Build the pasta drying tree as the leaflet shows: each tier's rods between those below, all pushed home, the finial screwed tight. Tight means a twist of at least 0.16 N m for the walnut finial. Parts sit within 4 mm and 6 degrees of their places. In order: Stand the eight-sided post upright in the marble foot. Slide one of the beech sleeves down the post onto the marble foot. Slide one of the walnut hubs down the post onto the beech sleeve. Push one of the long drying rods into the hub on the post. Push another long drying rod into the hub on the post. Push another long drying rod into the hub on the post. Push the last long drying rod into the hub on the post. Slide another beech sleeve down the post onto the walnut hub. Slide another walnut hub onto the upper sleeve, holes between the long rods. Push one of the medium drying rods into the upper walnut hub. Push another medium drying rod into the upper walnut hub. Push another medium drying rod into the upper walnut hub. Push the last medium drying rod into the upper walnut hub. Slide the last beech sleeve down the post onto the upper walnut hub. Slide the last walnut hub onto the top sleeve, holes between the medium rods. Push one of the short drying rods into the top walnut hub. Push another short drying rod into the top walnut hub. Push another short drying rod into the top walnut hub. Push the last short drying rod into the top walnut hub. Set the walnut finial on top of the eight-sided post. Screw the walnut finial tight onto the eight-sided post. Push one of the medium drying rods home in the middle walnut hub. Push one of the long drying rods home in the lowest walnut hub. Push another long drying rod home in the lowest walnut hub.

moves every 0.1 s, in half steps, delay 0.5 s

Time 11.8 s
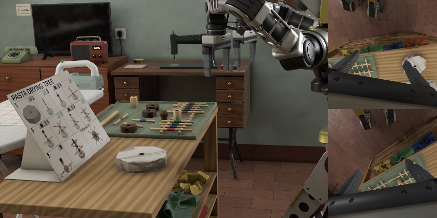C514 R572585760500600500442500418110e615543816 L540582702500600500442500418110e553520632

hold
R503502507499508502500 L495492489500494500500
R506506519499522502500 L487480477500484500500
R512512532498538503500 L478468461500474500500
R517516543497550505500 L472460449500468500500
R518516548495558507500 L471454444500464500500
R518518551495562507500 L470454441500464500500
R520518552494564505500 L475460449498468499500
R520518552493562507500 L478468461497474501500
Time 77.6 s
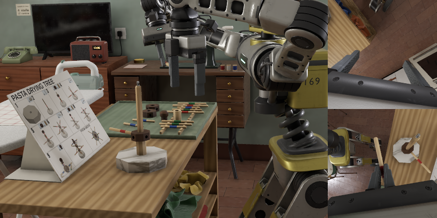C514 R500571691517590460402513487009e531550769 L505566568500600500540500408110e563527532

B500500478
B500500485
R498500499 L501500498 B500500492
hold
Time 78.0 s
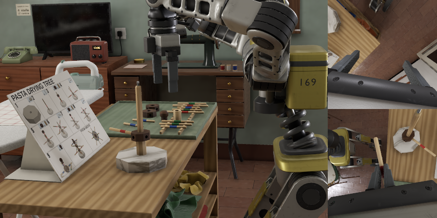C514 R505571701512590458401513499009e544550773 L495566578500600500529500404110e551527535

hold
hold
hold
R492524487501512498500
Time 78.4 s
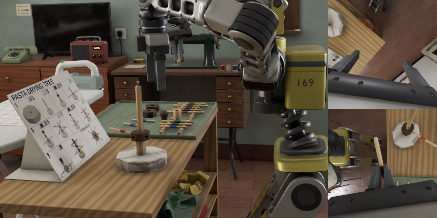C514 R509571706509590457401513506009e552550776 L491566584500600500522500402110e543528537

R480552472502526497500
R472580456502540494500
R466598447501548491500
R464608444500554490500
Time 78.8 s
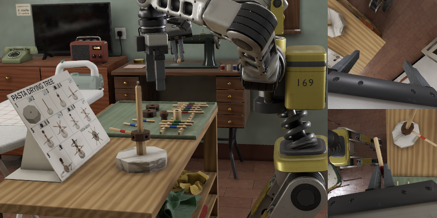C514 R509571706509590457401513506009e552550776 L490566584500600500521500402110e542528537

R462610442498556492500e465524483
R463606441497554493500e460520477
R465598445496550495500e458524473
R472580456496542495500e466526479
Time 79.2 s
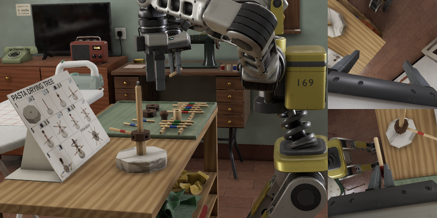C514 R505584700503590457405516528009e550552775 L490566584500600500521500402110e542528537

R480558469495530497500
R489530485498516499500
R496510495
hold
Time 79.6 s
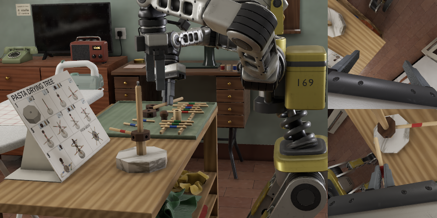C514 R497607687493590457424523561009e542558771 L490566584500600500521500402110e542528537

hold
R502500501
R502504504
R505508506
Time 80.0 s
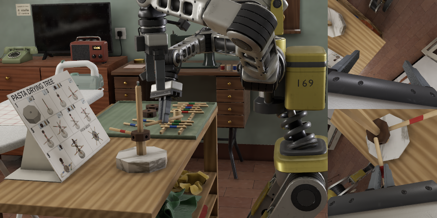C514 R493617682487590458437526574009e536562767 L490566584500600500521500402110e542528537

R507510505
R507508505498502499500
R507508505
R507510505
R507510505
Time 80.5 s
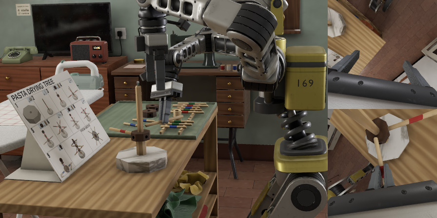C514 R493618682487590458437525574009e537562768 L490566584500600500521500402110e542528537

R504508505
R502508504
R500510500
R497512498
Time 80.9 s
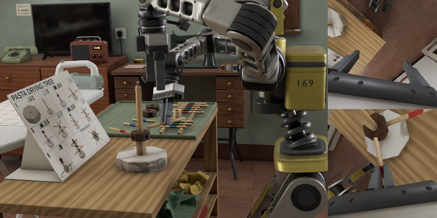C514 R495620683487589457438526574009e538563769 L490566584500600500521500402110e542528537

R495512497
R496510495
R495506494
R492502494
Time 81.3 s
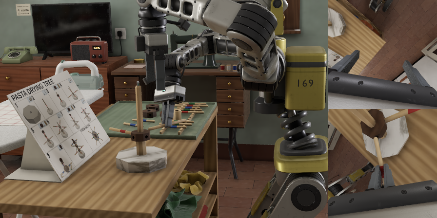C514 R496622684487589457438526574009e539564770 L490566584500600500521500402110e542528537

R490500493
R491498492
R491498492
R490500493
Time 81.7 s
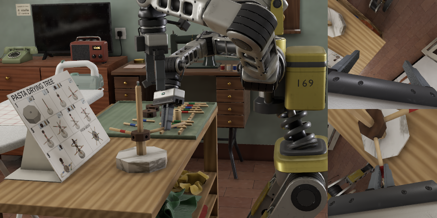C514 R495624683487589457438526574009e538565769 L490566584500600500521500402110e542528537

R490500493
R493500493
R495500494
hold
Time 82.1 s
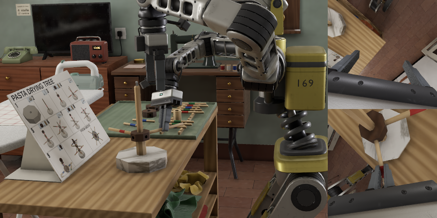C514 R493624681487589457438526574009e536566767 L490566584500600500521500402110e542528537

hold
R500498500500500500515
hold
hold
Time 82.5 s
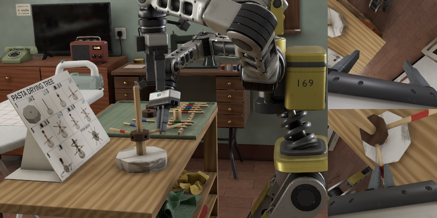C514 R491624680487589457438526574009e534566766 L490566584500600500521500402110e542528537

hold
R501500503
R507486512
R515468525
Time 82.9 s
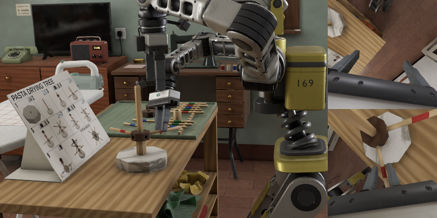C514 R491624680487590457438526574024e534566765 L490566584500600500521500402110e542528537

R517456531
R518458530
R514472519500500500500
hold
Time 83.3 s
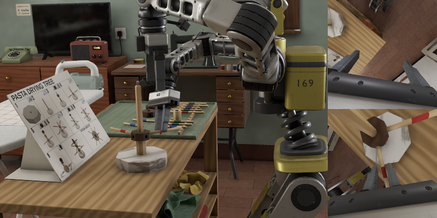C514 R491624680487590457438526574024e534566766 L490566584500600500521500402110e542528537

hold
hold
hold
R504504529502506497500
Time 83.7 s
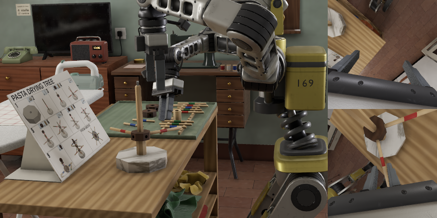C514 R495615686487589457438526574024e540562770 L490566584500600500521500402110e542528537

R509508564505512493500
R514510597507518490500e564498534
R519514617509522487500e577494536
R519514627510524485500
R520516630512524486500
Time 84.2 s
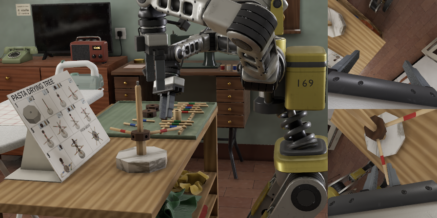C514 R495615687487589457438526574024e541562771 L490566584500600500521500402110e542528537

R520516630511524488500
R522516631511524488500
R522514631513526487500
R521514633513526487505
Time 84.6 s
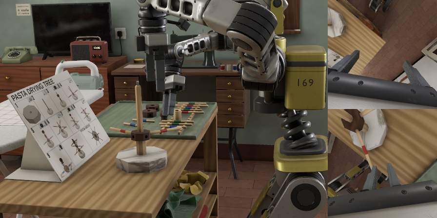C514 R498617705488592463450526582024e554562778 L490566584500600500521500402110e542528537

R519514632512526489500
R519514632513526492500
R519514632513526492500
R521514633513526492500
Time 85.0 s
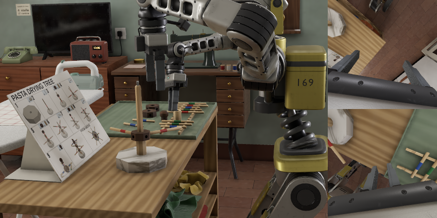C514 R502620733491596472468524592024e571563783 L490566584500600500521500402110e542528537

R521514633513526492500
R520514630515526493500
R519514627515526493500e493496500
R517512621513524495500e484496501
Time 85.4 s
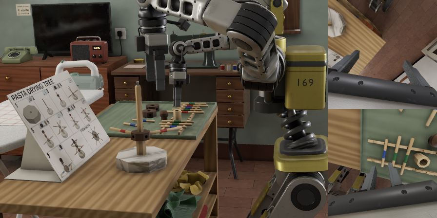C514 R507623765494598483490516598029e582564784 L490566584500600500521500402110e542528537

R514510597512520496500e483496500 Le502500501
R507508568508514498500
R502502536
R500500510503502499500
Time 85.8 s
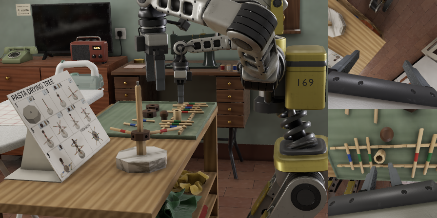C514 R511626790497600491508509599029e584564784 L490566584500600500521500402110e542528537

R497500501
hold
hold
R498524499
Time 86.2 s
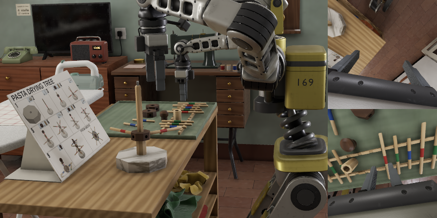C514 R515628811500600499523501597029e581564784 L490566584500600500521500402110e543528537

R497548498
R497558498500498500500
R497554501
R499546502
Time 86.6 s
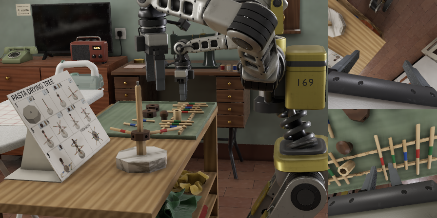C514 R515628812500600500524500597029e580564784 L490566584500600500521500402110e543528537

R500534500
R500518500
hold
hold
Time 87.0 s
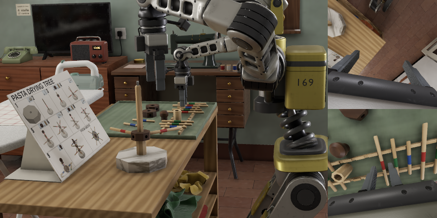C514 R514636812500600500523500597029e578565783 L490566584500600500521500402110e543528537

R500500500500500500471
hold
hold
hold
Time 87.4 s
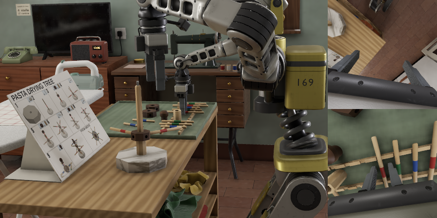C514 R514644812500600500523500597029e576567783 L490566584500600500521500402110e543528537

hold
hold
R499472497
R497444493500494500500
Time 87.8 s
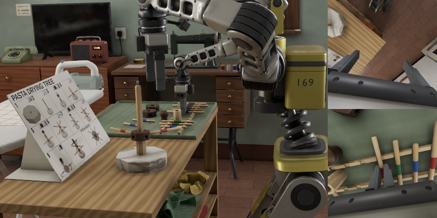C514 R514644812500600500523500597009e576567783 L490566584500600500521500402110e543528537

R485434475502482501500
R472440452502466501500
R460448431502452501500
R453454417503442499500
R450458410504436501500
R448458409504436501500e467486495
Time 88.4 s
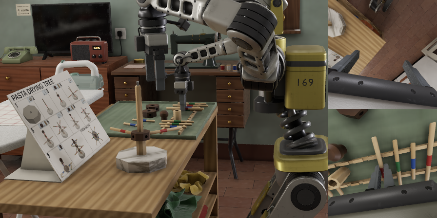C514 R514638812500600500522500598009e578566783 L490566584500600500521500402110e543528537

R449460412504436501500e463482494
R449460412504436501500e452482492
R450458410503436499500
R450456410504436498500
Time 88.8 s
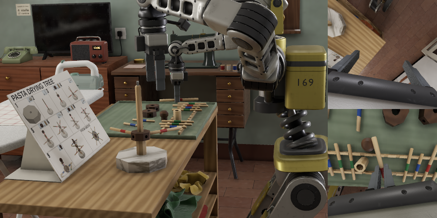C514 R506627798499600502489498599009e577564783 L490566584500600500521500402110e543528537

R450458410506436499500
R448460409506436499500
R450460410506436499500
R450462410506438499500
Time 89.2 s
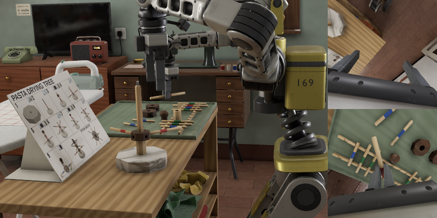C514 R495618779496600505444494583009e569561782 L490566584500600500521500402110e543528537

R451466408507438497500e429476459
R452470407507436497500e432472454
R455476403508436498500
R457482403508438498500
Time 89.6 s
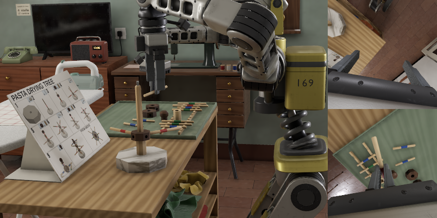C514 R484609759495600507412492547009e556557778 L490566584500600500521500402110e543528537

R459488401508438496500
R460492400508436496500
R462496396509436497500
R463498395509436497500
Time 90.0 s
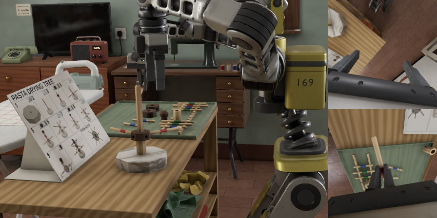C514 R474601740493599509400493501009e541552770 L490566584500600500521500402110e543528537

R463500395509438494500
R462500396509438494500
R462500396511436495500
R465500396511436495500
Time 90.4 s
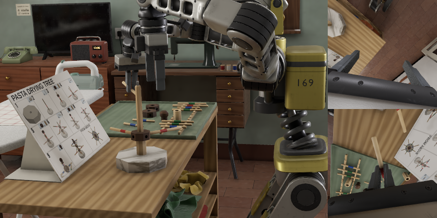C514 R465598718491599511411497455009e527549756 L490566584500600500521500402110e543528537

R466502397511436495500
R469506401511438495500
R476512408512438493500
R486520415512436493500
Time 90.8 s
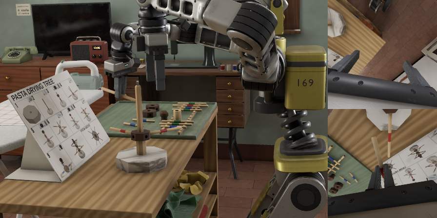C514 R457598696490599514441505420009e515549737 L490566584500600500521500402110e543528537

R499532427512436493500
R511544437512438493500
R527556453513440492500
R537566467511444491500
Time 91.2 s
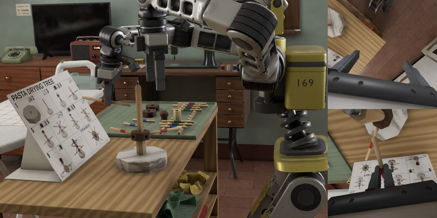C514 R450599674487598516484514402009e510549714 L490566584500600500521500402110e543528537

R538558480508454491500
R530544489506468495500
R518522495504484498500
hold
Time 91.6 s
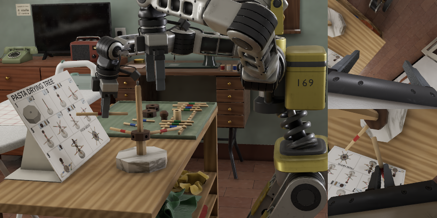C514 R449605658485597518530522407009e510553697 L490566584500600500521500402110e543528537

R500500500
hold
hold
R497504498
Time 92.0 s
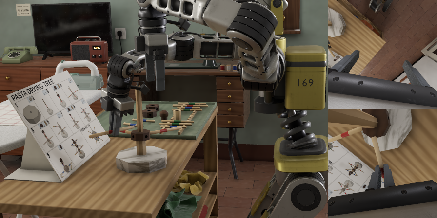C514 R456617652483597520561526425009e509558699 L490566584500600500521500402110e543528537

R493506495499500502500
R492508494
R493508495499500502500
R493508495
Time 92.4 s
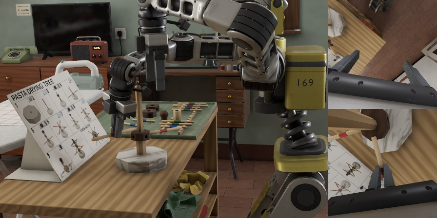C514 R457618652483597520562526426009e509558699 L490566584500600500521500402110e543528537

R493508495499500502500
R495510497
R497512498
R498512499
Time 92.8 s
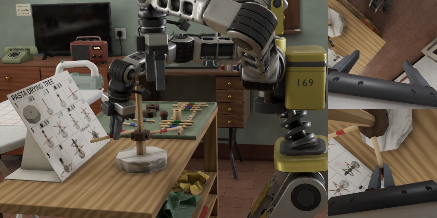C514 R456619651483597519562526426009e509559698 L490566584500600500521500402110e543528537

R498510499497500501500
R503506502
R505504506
R507504507
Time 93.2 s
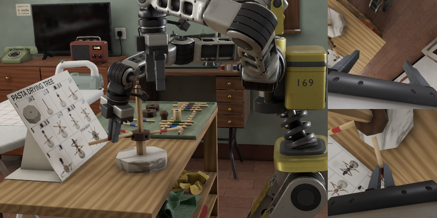C514 R455622651482596519562526426009e509561696 L490566584500600500521500402110e543528537

R509504508
R509502508
R508500506
R508500506
